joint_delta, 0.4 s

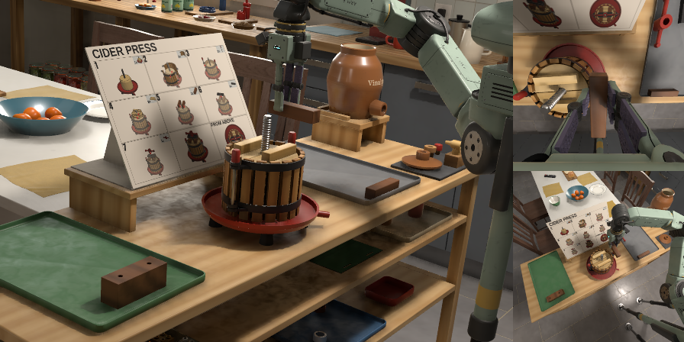R joints 25 118 -72 97 -59 103 71, 611 236 254, -1 0 -100, 16 -99 0, 27. Torso joints 586. Base. Camera -631 1433 657, 70 -64 -31, -65 -75 8

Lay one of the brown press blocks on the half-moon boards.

R413497473471483486508473 B500500500
